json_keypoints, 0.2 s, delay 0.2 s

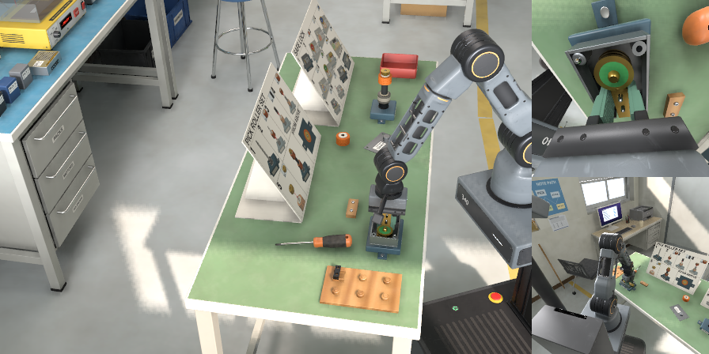R 421 -34 862, 1 0 -100, 88 -47 1, 24. Base. Camera 1055 1266 2142, -19 -77 -61, -96 28 -5
{"arm": {"points": [419.4, -34.2, 982.1, 401.3, -23.7, 861.9, 440.0, -44.3, 862.2]}, "base": [0.0, 0.0, 0.000]}

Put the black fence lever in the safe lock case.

{"arm": {"points": [419.6, -34.0, 981.8, 394.7, -20.1, 861.6, 446.7, -47.7, 862.0]}, "base": [0.2, 0.0, 0.000]}
